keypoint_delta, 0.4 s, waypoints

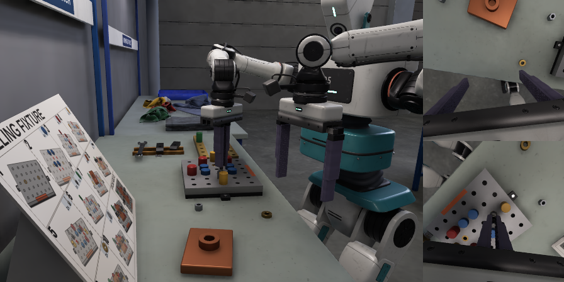R 33 291 904, 0 100 0, -68 0 -74, 9. L 190 244 631, 0 100 0, -43 0 90, 128. Base. Camera 372, 0 25 97, 100 -2 0

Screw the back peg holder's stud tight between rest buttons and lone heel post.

R499500500522500492478500507 L500500500 B500500500
